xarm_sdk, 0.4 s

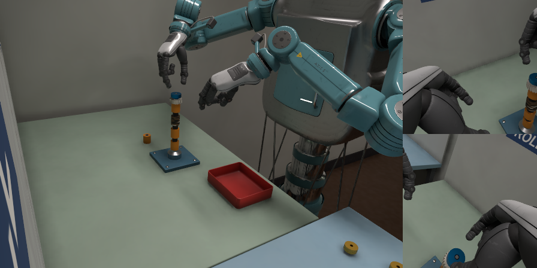R 492 -127 255, -8 24 -97, 95 30 0, 26, tips 15 19 124, 15 75 125, 6 44 74. L 461 26 237, 0 -50 -87, -100 -1 0, 30, tips 15 -16 124, 15 -78 126, 6 -43 74. Base. Camera 892 663 514, -48 -76 -43, -86 51 6
right.set_servo_cartesian([492.3, -126.7, 254.8, -179.7, -14.7, 107.2])
right.set_gripper_position(226)
right.move_thumb(15.4, 18.5, 124.2)
right.move_index(15.4, 74.6, 125.2)
right.move_middle(6.2, 43.5, 74.3)
left.set_servo_cartesian([460.6, 25.6, 236.7, -179.9, -30.0, -89.6])
left.set_gripper_position(264)
left.move_thumb(15.3, -16.0, 124.4)
left.move_index(14.8, -78.1, 125.6)
left.move_middle(5.8, -43.5, 74.0)
base.move(0.0, 0.0, 0.0)

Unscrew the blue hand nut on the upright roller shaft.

right.set_servo_cartesian([491.7, -126.1, 244.8, -179.8, -6.1, 103.5])
right.set_gripper_position(227)
right.move_thumb(15.4, 18.8, 124.0)
right.move_index(15.4, 74.9, 125.3)
right.move_middle(6.9, 43.6, 74.5)
left.set_servo_cartesian([460.6, 25.9, 237.0, -179.9, -30.0, -89.6])
left.move_thumb(15.4, -16.7, 124.4)
left.move_index(14.6, -78.2, 125.6)
left.move_middle(5.7, -43.5, 74.8)
base.move(-0.1, -0.1, 0.0)
